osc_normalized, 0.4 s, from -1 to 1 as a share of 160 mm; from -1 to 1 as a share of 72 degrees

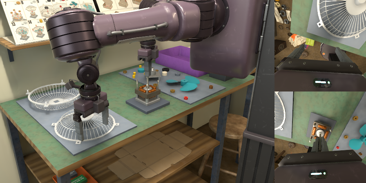R 429 -112 157, -1 0 -100, 15 -99 0, 8. L 379 299 92, 0 0 -100, 0 -100 0, 110. Base. Camera -218 866 589, 54 -74 -41, -81 -58 -1

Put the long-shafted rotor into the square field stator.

[0.001, -0.003, -0.031, 0.000, 0.000, 0.000, 1.00, 0.000, 0.000, 0.000, 0.000, 0.000, 0.000, -1.00, 0.000, 0.000, 0.000]
